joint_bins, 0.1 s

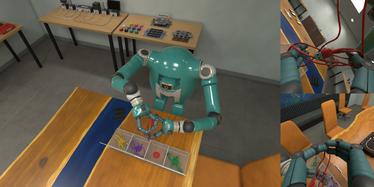R joints 100 35 -39 70 -103 63 -87, 663 52 1264, 56 67 -49, 77 -64 0, 0, tips 0 -7 130, 12 4 130, -12 4 131. L joints 52 33 -18 99 -83 38 -75, 564 -6 1132, 37 -93 7, -55 -16 82, 98, tips 0 58 145, 12 -57 147, -12 -57 147. Torso joints 469. Base. Camera 1058 188 2017, -60 -28 -75, -37 93 -4

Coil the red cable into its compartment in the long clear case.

123 128 125 132 127 128 129 0 128 128 128 128 128 128 128 128 128 127 127 129 128 126 129 103 199 128 128 128 128 128 128 128 128 128 128 128 128 128
